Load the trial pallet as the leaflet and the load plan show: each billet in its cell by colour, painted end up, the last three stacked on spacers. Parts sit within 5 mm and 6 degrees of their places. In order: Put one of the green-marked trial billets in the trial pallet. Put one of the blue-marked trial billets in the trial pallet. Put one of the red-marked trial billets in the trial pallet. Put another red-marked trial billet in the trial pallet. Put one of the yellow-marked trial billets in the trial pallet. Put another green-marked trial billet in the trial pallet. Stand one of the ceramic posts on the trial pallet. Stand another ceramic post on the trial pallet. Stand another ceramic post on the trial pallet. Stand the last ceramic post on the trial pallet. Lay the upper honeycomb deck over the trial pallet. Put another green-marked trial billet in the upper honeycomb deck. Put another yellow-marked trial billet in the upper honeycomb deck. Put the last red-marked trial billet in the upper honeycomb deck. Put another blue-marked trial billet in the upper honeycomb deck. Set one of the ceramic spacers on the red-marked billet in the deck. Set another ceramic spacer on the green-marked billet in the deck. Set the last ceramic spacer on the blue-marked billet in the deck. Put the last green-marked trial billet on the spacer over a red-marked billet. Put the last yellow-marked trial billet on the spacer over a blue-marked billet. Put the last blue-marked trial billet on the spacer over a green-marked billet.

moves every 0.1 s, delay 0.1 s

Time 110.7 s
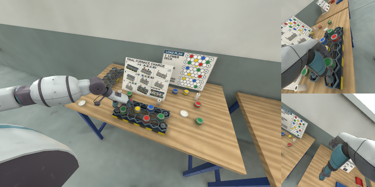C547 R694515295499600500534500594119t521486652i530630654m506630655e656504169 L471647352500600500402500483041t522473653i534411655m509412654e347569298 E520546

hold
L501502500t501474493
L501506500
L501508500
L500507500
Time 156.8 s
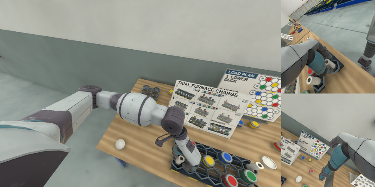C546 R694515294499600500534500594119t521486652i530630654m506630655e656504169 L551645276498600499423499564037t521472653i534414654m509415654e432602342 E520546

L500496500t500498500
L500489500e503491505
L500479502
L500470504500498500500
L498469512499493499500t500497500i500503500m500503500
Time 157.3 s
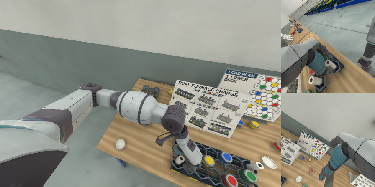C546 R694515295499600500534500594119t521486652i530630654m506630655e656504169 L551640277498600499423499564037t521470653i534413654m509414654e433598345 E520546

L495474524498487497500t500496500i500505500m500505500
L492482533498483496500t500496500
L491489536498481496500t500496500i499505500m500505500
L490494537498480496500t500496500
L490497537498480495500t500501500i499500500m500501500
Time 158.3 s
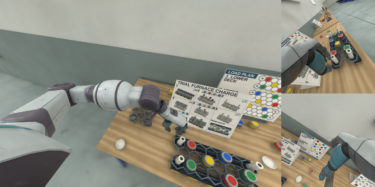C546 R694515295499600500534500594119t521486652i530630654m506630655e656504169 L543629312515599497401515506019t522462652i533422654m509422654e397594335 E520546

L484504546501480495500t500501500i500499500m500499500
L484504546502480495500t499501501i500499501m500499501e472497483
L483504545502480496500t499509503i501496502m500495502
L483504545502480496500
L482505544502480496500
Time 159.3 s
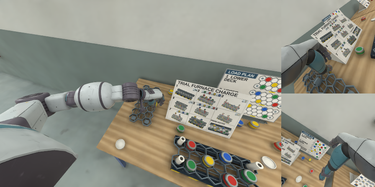C546 R694515295499600500534500594119t521486652i530630654m506630655e656504170 L527632355525596515421530447021t522463653i534421655m509421654e377598319 E520546

L486505532504479497500
L487505529504480497500
L488506527504480498500e508519492
L489507525505480498500e511521493
L489508524505479498500e514523493
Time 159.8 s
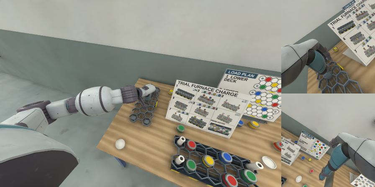C546 R694515295499600500534500594119t521486652i530630654m506630655e656504170 L520634371522593529445536425021t522463653i534421655m509421654e380607314 E520546

L489512522505480499500
L490515520505481500500
L493519514504485500500
L497518507503491500500
L499513503
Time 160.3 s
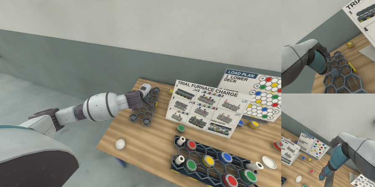C546 R694515295499600500534500594119t521486652i530630654m506630655e656504169 L514641381514590540470543415021t522463653i534421655m509421654e386617310 E520546

hold
L500501500500499500500
L500500500
hold
hold
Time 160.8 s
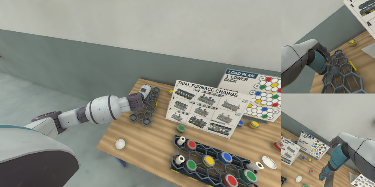C546 R694515295499600500534500594119t521486652i530630654m506630655e656504169 L514643381513590541472543414021t522463653i534421655m509421654e386618309 E520546

hold
L500504500
L500508500501501500500
L500513500
L499516500
L500521500e500503496
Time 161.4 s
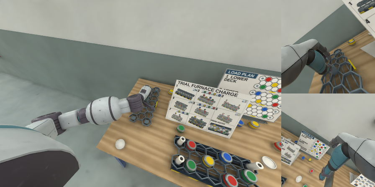C546 R694515295499600500534500594119t521486652i530630654m506630655e656504170 L514648382514590542471544415021t522463653i534421655m509421654e386620307 E520546

L500524500e500504495
L500523501
L500521500
L500517500
L500513500
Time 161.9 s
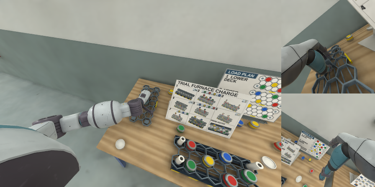C546 R694515295499600500534500594119t521486652i530630654m506630655e656504170 L514658382514590542472544415022t521463653i534421655m509421654e387623304 E520546

L500509500
L500506500
hold
hold
Lt500497499i500503499m500501500
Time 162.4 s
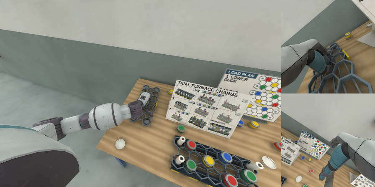C546 R694515295499600500534500594119t521486652i530630654m506630655e656504170 L514661382514590542472544415021t521463653i534421655m509421654e387623303 E520546

L500501500t500494500i500507500m500505500
Li500506500
Li500505500m500505500
Lt501500500i500506500m500505500
Li500506500m500506500
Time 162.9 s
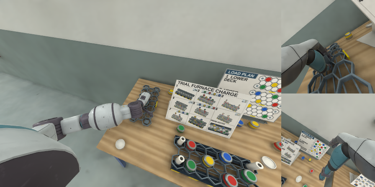C546 R694515295499600500534500594119t521486652i530630654m506630655e656504170 L514661382514590542472544415012t521459654i534428655m509425655e387623304 E520546

Li500501499m500506499
Lm500507499
L500502498i499500499m500507499
Lm500508499
Lt501493498i499502499m499505497
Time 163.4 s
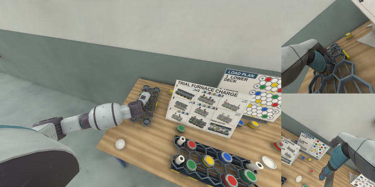C546 R694516295499600500534500594119t521486652i530630654m506630655e656504170 L514661382514589542472545415011t521460654i534429655m510429656e387623304 E520546

Lt502481494i498509497m498510494
Lt503471489i498514495m498515492
Lt504469487i497515494m498516492
L500503500499500500500t504470488
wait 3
L499501500499500500500
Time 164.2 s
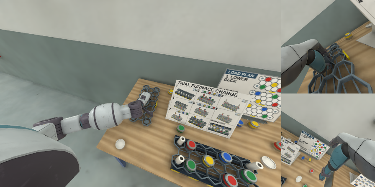C546 R694515295499600500534500594119t521486652i530630654m506630655e656504170 L514661382514590542471544415005t520456652i532431654m507431654e387623304 E520546

L499498500498500501500
L500495500
L500492500498500501500
L499487500497500500500
L499481501497500500500
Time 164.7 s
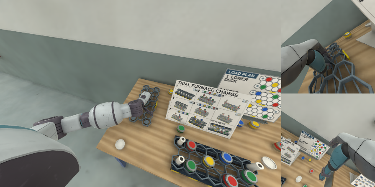C547 R694515294499600500534500594119t521486652i530630654m506630655e656503169 L514660381512592538470540413004t520457653i532432654m507432654e387622305 E520546

L500477500e500490510
L501473497
L500477496
L500480498
L499488498
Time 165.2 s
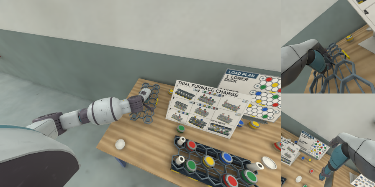C547 R694515294499600500534500594119t521486652i530630654m506630655e656504169 L514651381512592537471539413004t521457653i532432654m507433654e387619308 E520546

hold
L499494499
hold
hold
hold
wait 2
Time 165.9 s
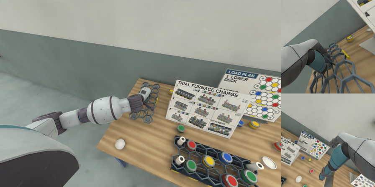C547 R694515294499600500534500594119t521486652i530630654m506630655e656504169 L514650381512592537470539413004t521457653i532432654m507433654e387619308 E520546

L500495496
hold
hold
L499495498
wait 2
L500488498
L500481498
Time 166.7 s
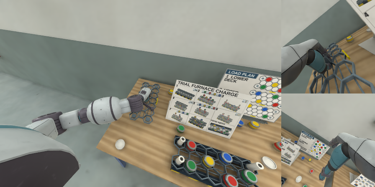C547 R694515294499600500534500594119t521486652i530630654m506630655e656504169 L514650381512592537470539413004t521457653i532432654m507433654e387619308 E520546

L500476498
L500476498
L500474497e500491509
L500470498499501501500e500489511
L501463497e500487513
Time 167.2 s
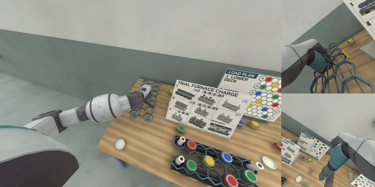C547 R694515294499600500534500594119t521486652i530630654m506630655e656503169 L514641381512592537470539413004t521457653i532432654m507433654e387616311 E520546

L503455497500502500500e502486515
L504450495500502500500e502484517
L505448495500503500500e504484518
L507448493500504500500e505483519
L509449492500506500500e506483520
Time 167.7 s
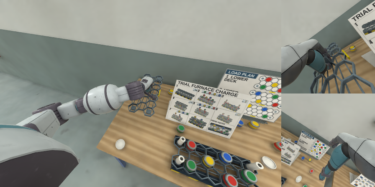C547 R694516295499600500534500594119t521486652i530630654m506630655e656503169 L516621380513592536467539414004t521457653i532432654m507433654e389609319 E520546

L512450489500507500500e508483520
L514451487500508500500e510484520
L518454484500510500500e511484519
L520458481499512500500e512486519
L522463479499513500500e513487517
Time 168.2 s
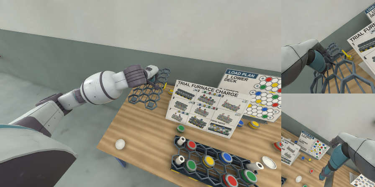C547 R694516295499600500534501594119t521486652i530630654m506630655e656503169 L524600374518592534455539420004t521457653i532432654m507433654e394602328 E520546

L524467477500513500500e514490517
L526472474500514500500e516491515
L527477471500514500500e518494514
L528480469500514499500e519496513
L530483467500514499500e522498512
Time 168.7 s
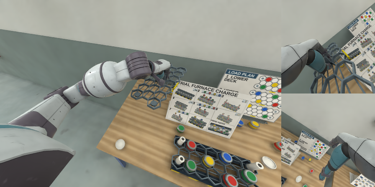C547 R694516295499600500534500594119t521486652i530630654m506630655e656503169 L538587360526592528436539434004t521457653i532432654m507433654e403599335 E520546

L530487466499513500500e524500512
L531489465500513500500e526501511
L530493463500513500500e525503510
L530496462500513500500e525504509
L529496463499513499500e525503506
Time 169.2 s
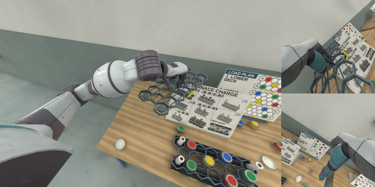C547 R694516295499600500534501594119t521486652i530630654m506630655e656503169 L552585345532592522423539449004t521457653i532432654m507433654e416600339 E520546

L529498463499513500500e525505506
L527501463500513500500e525505504
L527503462500513500500e525507504
L526503462500513500500e525507503
L526505462499513500500e525508502
